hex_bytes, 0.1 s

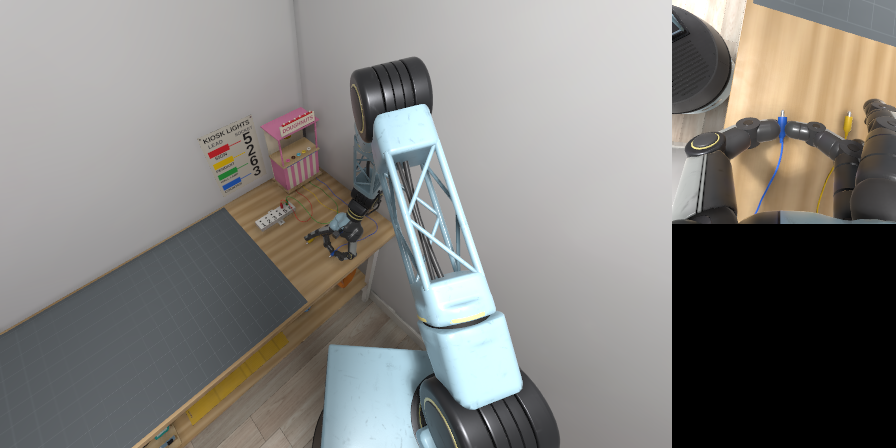R -12 930 569, -40 87 -27, -74 -14 66, 4, tips 0 -17 158, 30 106 171, 0 11 160, -30 107 170. Camera 968, 0 80 60, 100 0 0

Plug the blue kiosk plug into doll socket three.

83E8EA7BF818726819FFF80080C7FA8007ED80B8007E07ED8007CF81F
